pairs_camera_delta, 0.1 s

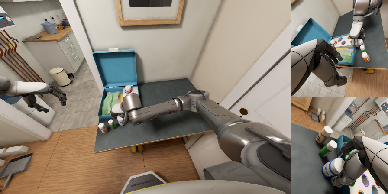R -164 139 639, 3 62 79, -94 -24 23, 66, tips 12 10 134, 26 91 135, 7 92 136, -11 43 71. L -416 42 443, 0 70 72, -70 51 -50, 48, tips 13 -19 134, 25 -83 135, 7 -83 135, -11 -83 131. Base. Head -12 46. Camera 632, 0 -70 -72

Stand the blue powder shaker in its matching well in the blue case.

R: position x=+0 y=+0 z=+0 grip=-5 thumb thumb_x=+1 thumb_y=+3 thumb_z=+0 index index_x=+0 index_y=-3 index_z=+0 middle middle_x=+0 middle_y=-4 middle_z=+0 ring ring_x=+0 ring_y=+0 ring_z=+0 | L: thumb thumb_x=+0 thumb_y=+0 thumb_z=+0 middle middle_x=+0 middle_y=+0 middle_z=+0 ring ring_x=+0 ring_y=+0 ring_z=+0 | base forward=+0 left=+0 turn_left=+0.0
